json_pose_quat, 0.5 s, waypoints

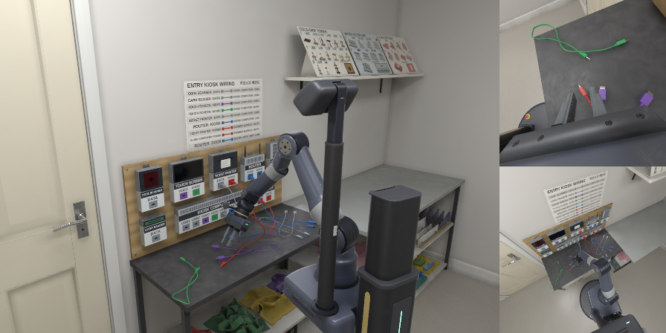R 445 268 97, -11 57 -81, 98 20 1, 28. Base. Camera -828 842 820, 85 -46 -27, -48 -88 0
{"arm": {"position": [0.445, 0.268, 0.097], "rotation": [0.235, -0.600, -0.739, -0.198], "gripper": 0.028}, "base": [0.000, 0.000, 0.000]}

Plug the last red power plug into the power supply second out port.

{"arm": {"position": [0.435, 0.288, 0.015], "rotation": [0.260, -0.463, -0.834, -0.149]}}
